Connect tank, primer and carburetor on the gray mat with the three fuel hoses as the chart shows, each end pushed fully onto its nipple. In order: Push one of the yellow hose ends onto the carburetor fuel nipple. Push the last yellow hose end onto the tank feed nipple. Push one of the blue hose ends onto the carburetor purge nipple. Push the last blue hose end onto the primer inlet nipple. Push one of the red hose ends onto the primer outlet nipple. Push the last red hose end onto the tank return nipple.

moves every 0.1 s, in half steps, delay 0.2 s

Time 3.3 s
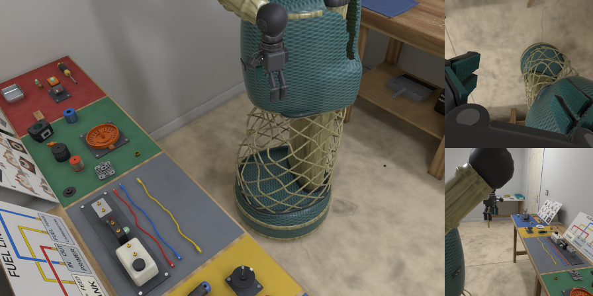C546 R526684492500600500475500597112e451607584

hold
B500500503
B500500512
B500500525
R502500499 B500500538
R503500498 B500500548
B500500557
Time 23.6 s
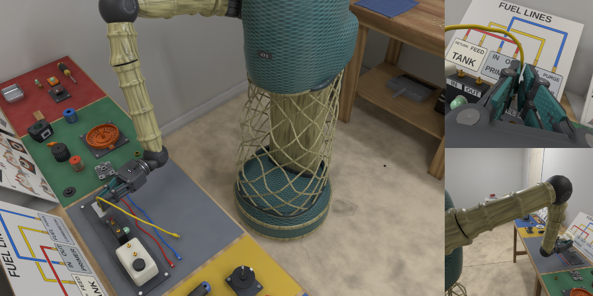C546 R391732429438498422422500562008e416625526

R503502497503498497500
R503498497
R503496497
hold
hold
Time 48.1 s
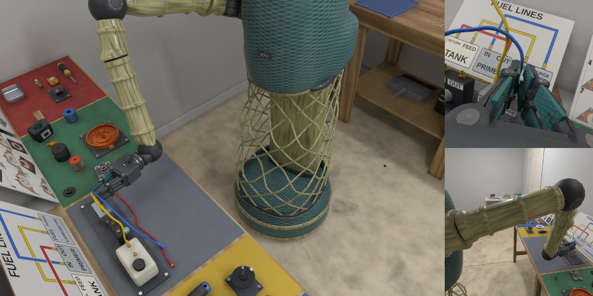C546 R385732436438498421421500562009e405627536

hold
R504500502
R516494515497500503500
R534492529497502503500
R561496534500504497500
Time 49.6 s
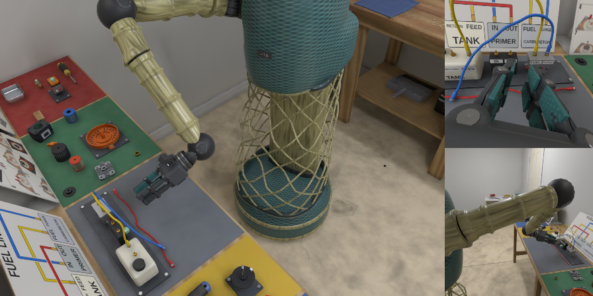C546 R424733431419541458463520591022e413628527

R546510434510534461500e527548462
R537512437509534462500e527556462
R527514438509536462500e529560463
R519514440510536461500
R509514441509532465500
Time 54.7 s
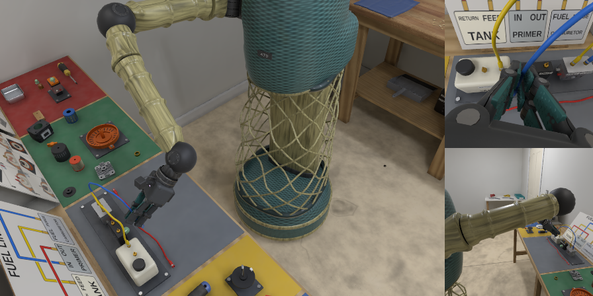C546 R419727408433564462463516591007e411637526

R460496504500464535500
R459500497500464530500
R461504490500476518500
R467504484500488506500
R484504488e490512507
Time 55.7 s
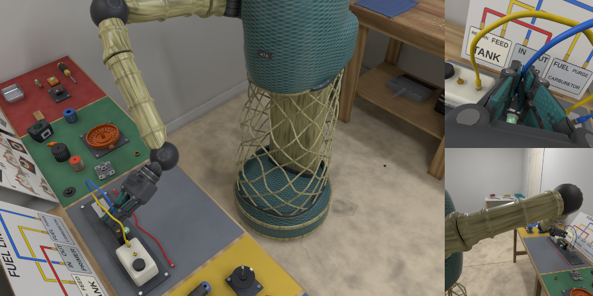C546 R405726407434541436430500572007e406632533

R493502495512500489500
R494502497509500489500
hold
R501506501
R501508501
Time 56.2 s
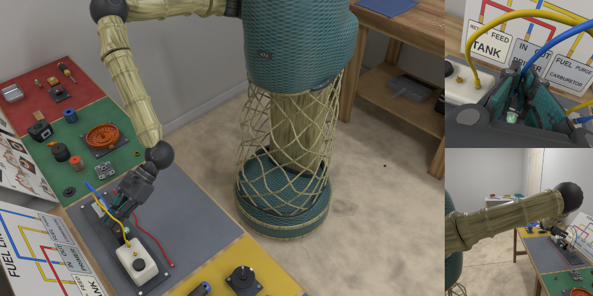C546 R404727406437549439431500572007e405631534

R500510500
R500510500
R500514500
R500518500
R500522500
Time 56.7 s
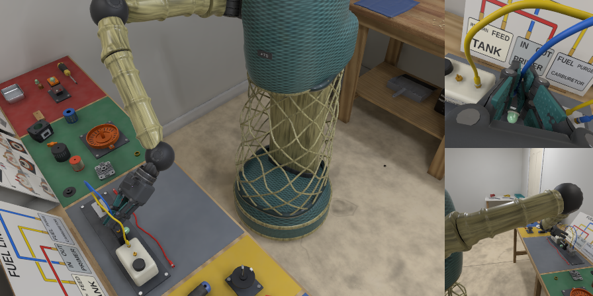C546 R404728407437548439430500572007e405632534

R500526500
R500530500
R500534500
R500538500
R499542499
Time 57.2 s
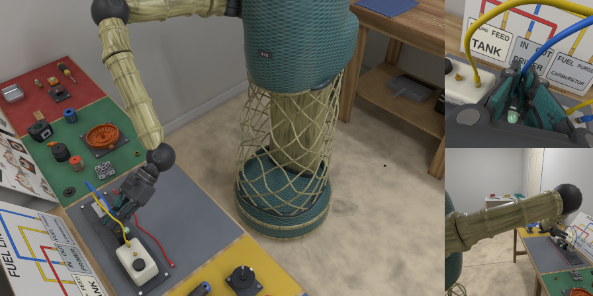C546 R404729407437547439431501572007e406632533

R497546500
R496506496500500500500
R497504497503500497500
hold
hold
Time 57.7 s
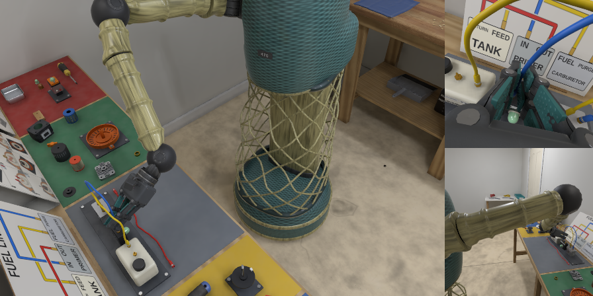C546 R404730407437547439431500572007e406633533

hold
hold
R500496500503500500500
R500492500
hold
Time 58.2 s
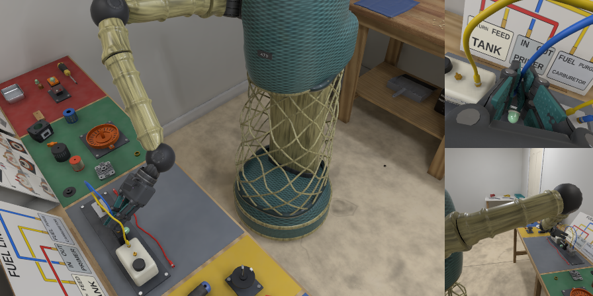C546 R404730406437548439430501572007e406632533

hold
R501494501
R501500501
R501506501
R501512501
R499518501
R499524501
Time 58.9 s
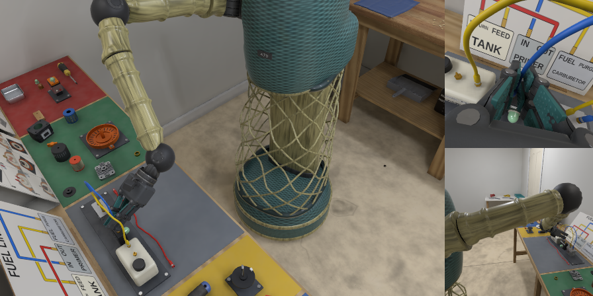C546 R404730406437549439430500572007e406632533

R499530501
R499536501
R499542501
R499544501
R497544500
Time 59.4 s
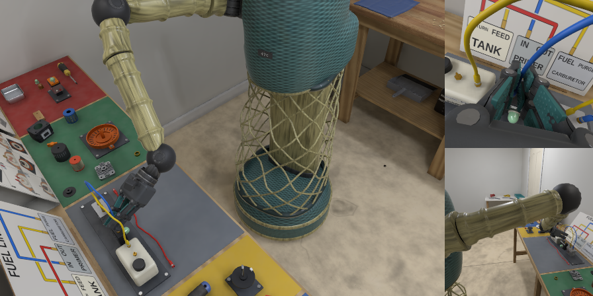C546 R404730407437547439431500572007e406632532

hold
hold
R499538501
R499528501
R499520501
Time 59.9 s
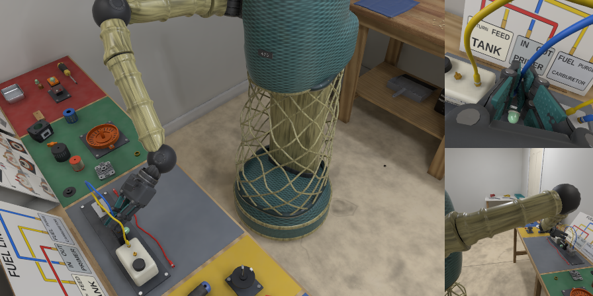C546 R404730406436546439431500572007e407633532

R499514501
R499510501
R499506501
hold
hold
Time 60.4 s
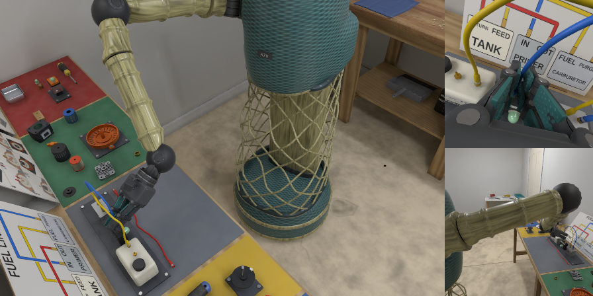C546 R404730406437548439430500572007e407632532

R500500500500500500500
hold
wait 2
R500500500500500500512
hold
hold
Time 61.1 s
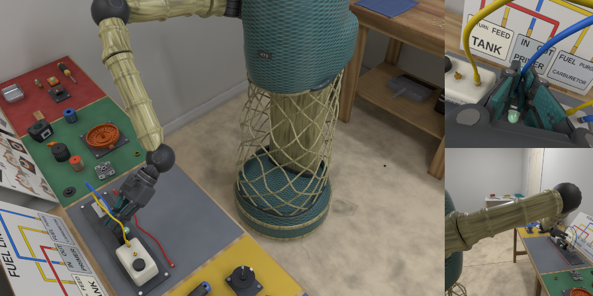C546 R404730406437549439430500572007e407631532

hold
R507502507
R519504524
R529502544503496500500
R532500563507486499500e475476541
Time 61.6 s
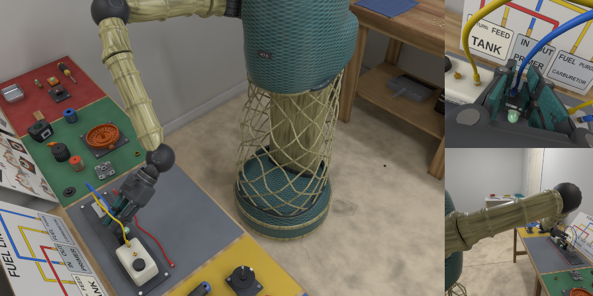C546 R404730407437549439430500572020e407631533

R525498566510474496500
R510500553515462492500
R501498537518452490500
R499500528516448488500
R497500527512448486500
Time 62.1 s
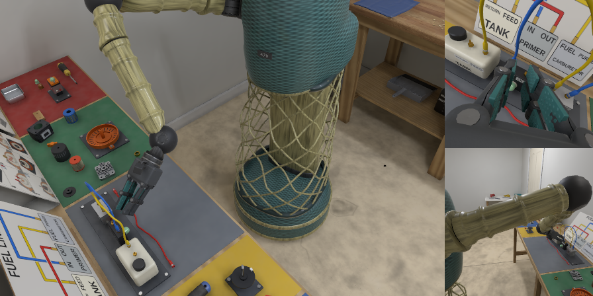C546 R410730421450555433418497558019e400624545

R494500529511446485500
R490500531509446486500
R487500533508446485500
R485500535505446485500
R484500539504446486500
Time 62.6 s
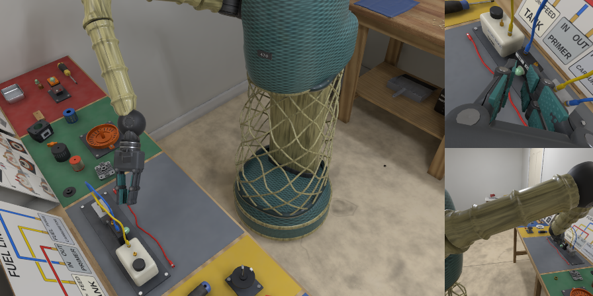C546 R409731429493566425401503513019e393616562

R476502546505446490500e499492511
R471504551506446495500e503492503
R470506554508448503500e507490493
R468510554513454518500e527470476
R469514547521462529500
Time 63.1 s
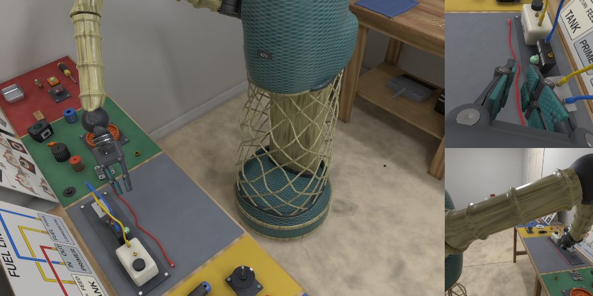C546 R404731441535568436408514464019e392613568

R474516534529472535500
R480518523536484537500
R482520513541496536500e610448392
R483522508543502536500e607470392
R483528505543504536500e609488391
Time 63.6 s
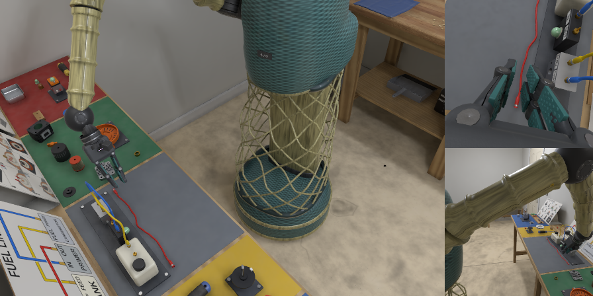C546 R396735452532588464421504439019e407600554

R484530501539504535500e601506398
R489530497530502527500e581518416
R490524495519500518500
R493512498508500509500
hold
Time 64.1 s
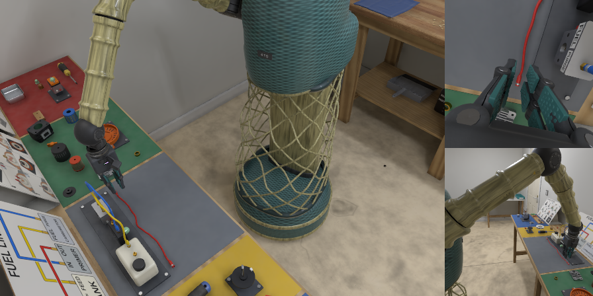C546 R392742453504600497418501443020e432599528

R501500501
hold
hold
R500508500
R501516501500498500500
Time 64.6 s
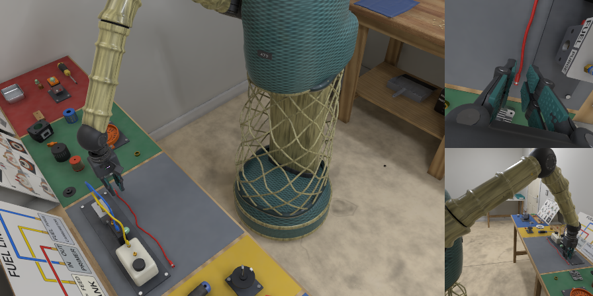C546 R392744453500600500418500443020e435600524

R503524503500494500500
R501526501500494500500
R501522501
R503518500
R503518500
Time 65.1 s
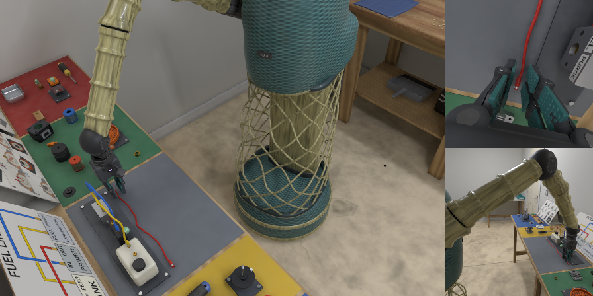C546 R392749453500600500420500440020e434603523

R500518500
R500514500
R500508500
hold
hold
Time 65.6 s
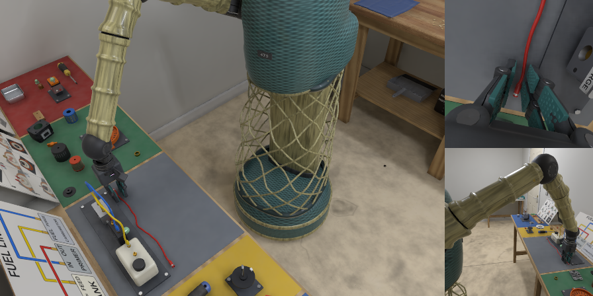C546 R392754453500600500420500440019e433606522

R501504501500500500480
hold
hold
R500502500
hold
